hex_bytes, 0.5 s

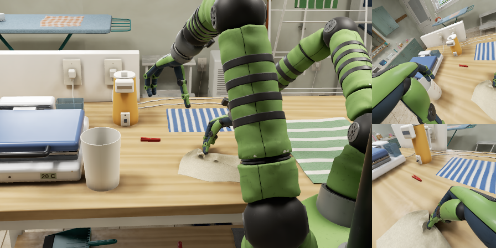R 97 900 1644, -42 79 -44, -44 25 86, 0, tips 16 33 146, 15 44 144, 6 35 79. L -31 608 1423, 0 100 0, 77 0 -64, 118, tips 15 27 141, 23 -110 144, 6 -110 144. Camera 923, 1 44 90, 100 -3 0

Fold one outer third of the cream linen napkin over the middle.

9397E77B78404C871EFFF8008008008008008007FE8077F07FB7FF800800800800000800800800800800800800800800
